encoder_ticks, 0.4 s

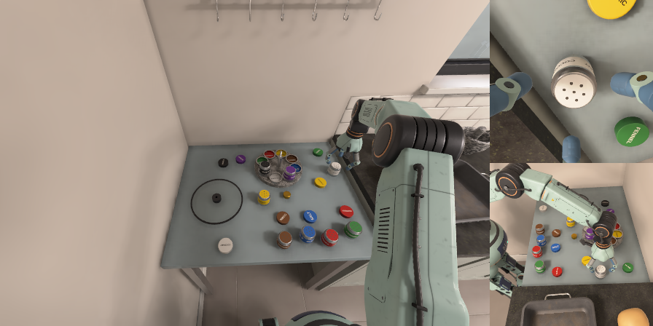R joints 21 52 59 2 63 -52, 604 -233 86, 0 -1 -100, 86 51 0, 75, tips 0 -46 147, 39 23 146, -39 23 147. Torso joints 300. Base. Camera 50 207 692, 68 -2 -74, -3 -100 0
2284,2636,2723,2072,2767,1455,75,0,-46,147,39,23,146,-39,23,147,300,0,0,2048

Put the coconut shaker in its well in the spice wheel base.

2279,2664,2737,2072,2723,1458,48,0,-31,147,28,16,147,-26,16,147,300,0,0,2048
